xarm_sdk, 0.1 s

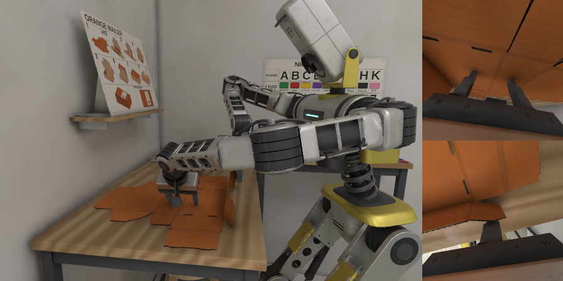R 291 -159 38, -3 -11 -99, -23 -97 12, 0. L 497 -26 18, -14 -57 -81, 97 -25 0, 68. Base. Camera 505 743 349, -12 -98 -18, -99 12 1
right.set_servo_cartesian([290.5, -159.0, 38.1, 173.3, 0.0, -13.2])
right.set_gripper_position(0)
left.set_servo_cartesian([497.2, -26.3, 18.2, 179.7, 35.9, 75.4])
left.set_gripper_position(528)
base.move(0.0, 0.0, 0.0)

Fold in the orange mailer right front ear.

right.set_servo_cartesian([306.1, -176.9, 25.1, 175.8, 0.3, -13.2])
left.set_servo_cartesian([492.6, -27.1, 2.3, 180.0, 35.1, 74.9])
left.set_gripper_position(541)
base.move(-0.1, 0.0, 0.0)
